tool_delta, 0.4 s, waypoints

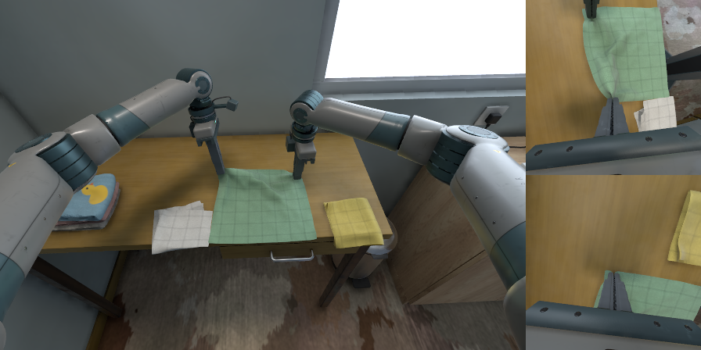R 112 635 553, 0 100 1, 12 1 -99, 2. L -129 580 527, 16 96 -23, 6 -24 -97, 2. Base. Head -3 49. Camera 1488, 0 75 66, 100 0 0

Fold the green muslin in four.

R501505502500500500498 L500500500500500500498 B500500500
